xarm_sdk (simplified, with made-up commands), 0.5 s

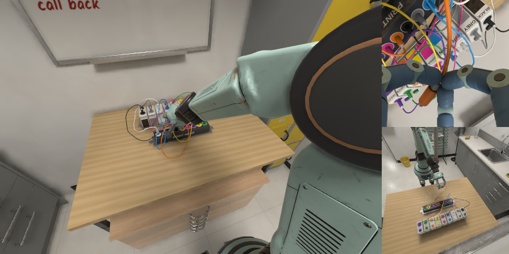R 548 105 222, 72 15 -68, 62 30 73, 2, tips 0 -13 133, 2 2 133, -9 5 132. Base. Camera 49 184 647, 68 -23 -70, -32 -95 0
arm.set_servo_cartesian([548.1, 105.3, 222.0, 132.9, 7.2, 108.3])
arm.set_gripper_position(15)
arm.move_thumb(0.0, -13.5, 132.9)
arm.move_index(2.4, 2.3, 133.0)
arm.move_middle(-9.5, 5.5, 131.9)
base.move(0.0, 0.0, 0.0)

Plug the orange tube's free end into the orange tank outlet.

arm.set_servo_cartesian([608.7, 33.3, 243.4, 124.9, -8.2, 75.5])
arm.set_gripper_position(0)
arm.move_thumb(0.0, -10.2, 130.7)
arm.move_index(-2.6, -1.7, 129.0)
arm.move_middle(-5.5, 3.5, 129.0)
